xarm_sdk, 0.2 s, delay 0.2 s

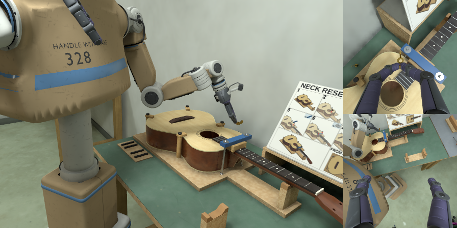R 231 -165 587, 31 46 -83, 69 -71 -13, 126, tips 0 -74 146, 0 74 147. L 426 463 221, 46 14 -88, 24 -97 -3, 0, tips 0 8 145, 0 -6 146. Base. Camera 579 -573 612, -37 86 -35, 91 41 4
right.set_servo_cartesian([231.4, -164.6, 586.8, -170.9, -32.9, 39.3])
right.set_gripper_position(850)
right.move_thumb(0.0, -74.4, 146.1)
right.move_index(0.0, 73.6, 146.7)
left.set_servo_cartesian([426.4, 462.8, 221.1, -178.0, -28.8, 12.8])
left.set_gripper_position(0)
left.move_thumb(0.0, 7.8, 145.0)
left.move_index(0.0, -6.2, 145.9)
base.move(0.0, 0.0, 0.0)

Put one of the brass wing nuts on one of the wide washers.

right.set_servo_cartesian([231.5, -164.5, 587.0, -171.0, -32.9, 39.3])
left.set_servo_cartesian([409.3, 361.6, 219.8, -178.2, -29.2, 12.8])
left.move_thumb(0.0, -5.9, 137.9)
left.move_index(0.0, 14.8, 134.6)
base.move(-0.1, 0.1, 0.0)
